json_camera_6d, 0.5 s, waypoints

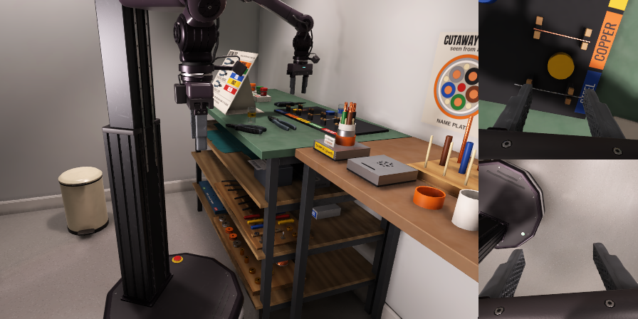R -86 -45 701, -1 94 35, 25 34 -90, 75. L 268 -311 1500, -2 94 35, -86 16 -48, 56. Base. Camera 1187, 2 -94 -35
{"right": {"position": [-0.086, -0.045, 0.701], "rotation": [0.967, -0.077, 0.243, 0.255, 0.341, -0.905], "gripper": 0.075}, "left": {"position": [0.268, -0.311, 1.500], "rotation": [0.509, 0.311, -0.803, -0.860, 0.159, -0.484], "gripper": 0.056}, "base": [0.000, 0.000, 0.000]}

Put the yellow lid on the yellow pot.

{"right": {"position": [-0.086, -0.045, 0.701], "rotation": [0.967, -0.077, 0.243, 0.255, 0.342, -0.905], "gripper": 0.075}, "left": {"position": [0.263, -0.314, 1.510], "rotation": [0.333, 0.333, -0.882, -0.943, 0.098, -0.318], "gripper": 0.056}, "base": [0.000, 0.000, 0.000]}
